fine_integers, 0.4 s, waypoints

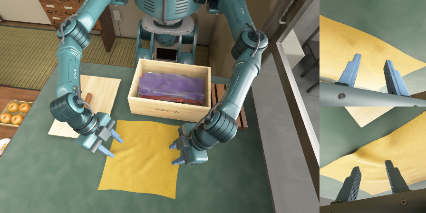R 664 -104 779, 15 45 -88, -95 32 0, 44. L 663 97 781, 13 -44 -89, 97 26 1, 42. Base. Camera 828 57 1342, -52 -5 -85, -12 99 2
66435,-10369,77945,-15773,22102,3966,4388,66261,9694,78058,16669,21685,-3890,4191,0,0,0

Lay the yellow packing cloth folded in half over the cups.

66701,-10711,76657,-16222,21662,4114,4088,66316,9512,76689,16662,21670,-3888,4191,15,7,1
